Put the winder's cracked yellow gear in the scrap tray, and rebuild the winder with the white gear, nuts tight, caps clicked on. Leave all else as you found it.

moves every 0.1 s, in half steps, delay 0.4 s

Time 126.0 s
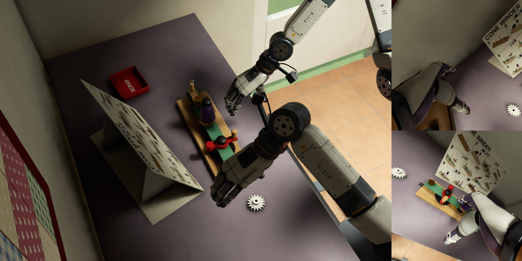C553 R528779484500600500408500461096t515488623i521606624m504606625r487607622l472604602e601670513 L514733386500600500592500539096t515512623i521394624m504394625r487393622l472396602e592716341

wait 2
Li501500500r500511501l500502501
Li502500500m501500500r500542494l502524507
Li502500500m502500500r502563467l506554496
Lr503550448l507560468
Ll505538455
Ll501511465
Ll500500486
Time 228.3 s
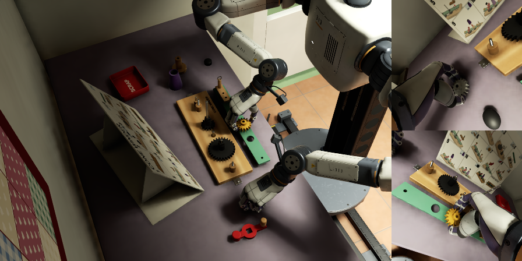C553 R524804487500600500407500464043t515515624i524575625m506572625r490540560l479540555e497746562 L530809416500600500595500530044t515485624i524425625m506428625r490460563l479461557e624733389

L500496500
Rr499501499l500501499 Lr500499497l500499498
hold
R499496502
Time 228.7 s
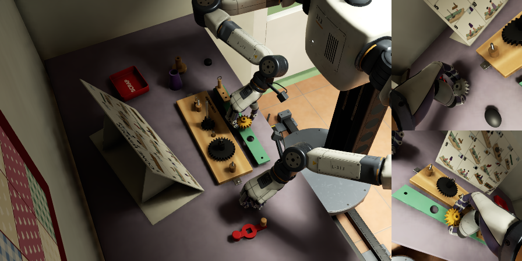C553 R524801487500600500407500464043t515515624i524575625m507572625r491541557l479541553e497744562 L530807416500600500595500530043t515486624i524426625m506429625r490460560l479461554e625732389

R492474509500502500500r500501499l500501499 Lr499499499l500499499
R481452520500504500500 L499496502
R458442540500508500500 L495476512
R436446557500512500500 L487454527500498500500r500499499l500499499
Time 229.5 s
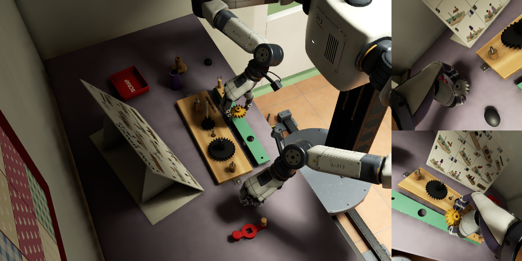C553 R516790494500600500405500469043t515515624i524575625m507572625r490542556l478542551e496738574 L529802418500600500595500531043t515486624i524426625m506429625r490458557l478459551e624730389

R407486564500518500500 L452472596500496500500e391468533
R404488563500518500500 L451478599502496499500e389472542
R402492561500518500500 L451482599500494500500e390476550
R403498559501518502500 L451490599500494500500e391484560
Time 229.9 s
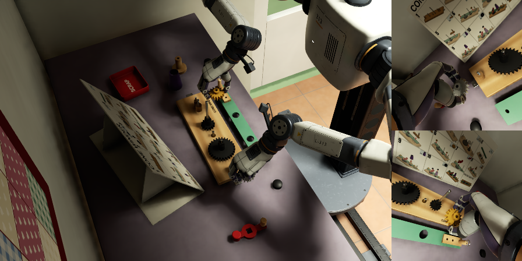C553 R495784510500600500402500482043t515515624i524575625m507572625r490542556l478542551e497734594 L519792438500600500594500535043t515486624i524426625m506429625r490458556l478458551e606725392

R400500556501518502500 L449498599500494500500e393490568
R399502554500516500500 L451508599e401500572
R398506550500516500500 L456524589500496500500e413510570
R399510547501518502500 L463538576500496500500e426524564
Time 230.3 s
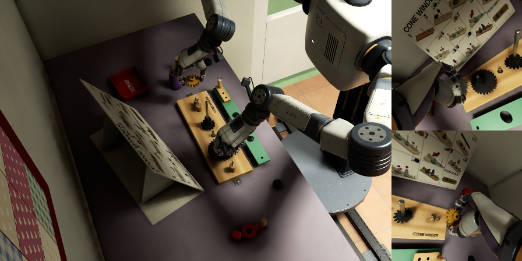C553 R477783521500600500400500494043t515516624i524575625m507572625r490542556l478542551e501734607 L510789457500600500592500538043t515486624i524426625m506429625r490458556l478458551e583719402

R399514545501518502500 L475544549e451528544
R398518542501518502500 L488544522e475524522
R396524538501516502500 L495534506
R399530533501516502500 L500522500
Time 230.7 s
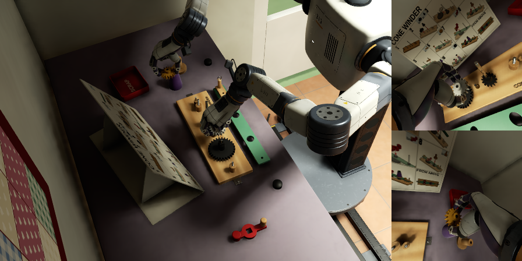C553 R455784532501600500400501506043t515516624i524575625m507572625r490542556l478542551e503735612 L500793475500600499591500541043t515486624i524426625m506429625r490458556l478458551e564721417

R402542530501516502500 L500512500
R411554525501514502500 L500508500
R438560515499510502500e490520466 L500508500
R468556505 L500510500
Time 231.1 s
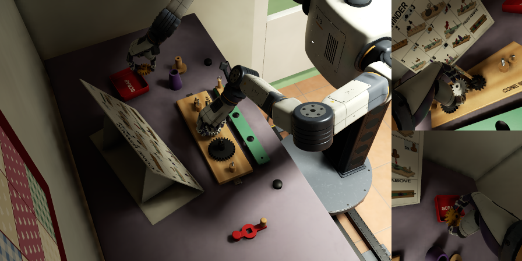C553 R431789541501600500402501520043t515516624i524575625m507572625r490542556l478542551e501738608 L499801478500600500591500541043t515486624i524426625m506429625r490458556l478458551e561725420

R490534501 L502508499500498500500
hold
hold
hold
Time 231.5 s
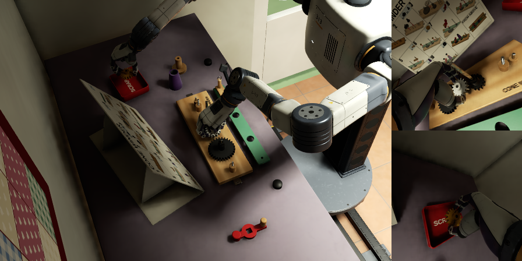C553 R420800545500600500403500525043t515516624i524575625m507572625r490542556l478542551e499742601 L499802479500600500591500541043t515486624i524426625m506429625r490458556l478458551e560726420

Rt503518497i498488498r500501500
R502502499 L500500500
R505512496 L500508500
R507522496 L500516500
R506530498 L500522500
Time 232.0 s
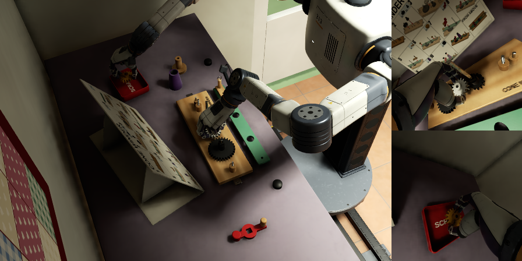C553 R420801544500600500403500525043t515516624i524575625m507572625r490542556l478542551e499743601 L499803478500600500591500542043t515486624i524426625m506429625r490458556l478458551e560727420

R502532499 L500520500
R500532500 L500512500
R500528500 L500504500
R502516499
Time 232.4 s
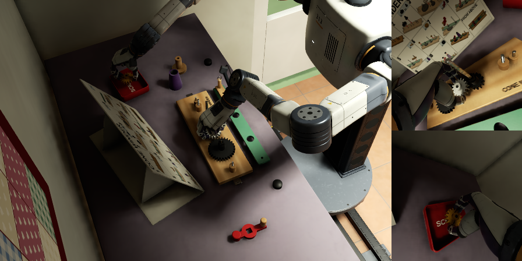C553 R421805544500600500403500525043t516515624i524575625m507572625r490543556l478542551e499745601 L499805479500600500591500542043t515486624i524426625m506429625r490458556l478458551e560729420

R500506500
Rt500518497
R500502500
Rt500514498i499491499m500495499 Lt501486498i500506499m500507498
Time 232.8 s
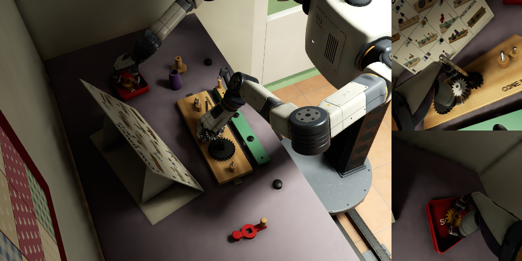C553 R421811544500600500403500525043t516515624i524575625m507572625r490543556l478542551e499747600 L499807479500600500591500542043t515486624i524426625m506429625r490458556l478458551e559730420

Rt500505500i500497500m500498500 Lt500495500i500502500m500502500
Rt501499500i500501500m500501500 Lt500501500i500499500m500499500
Rt501497500i500503500m500503500 Lt500503500i500497500m500497500
Rt501495500i500505500m500505500 Lt500505500i500495500m500495500
